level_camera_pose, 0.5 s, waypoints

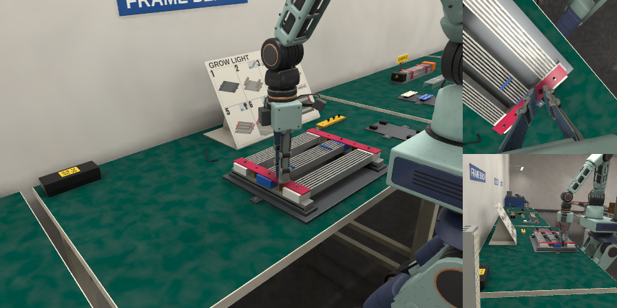R 101 423 777, 1 100 -1, 18 -1 -98, 18. Base. Camera 1302, -2 43 90, 100 5 0
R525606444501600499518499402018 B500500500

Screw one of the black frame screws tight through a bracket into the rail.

R525606444501600498517498402000
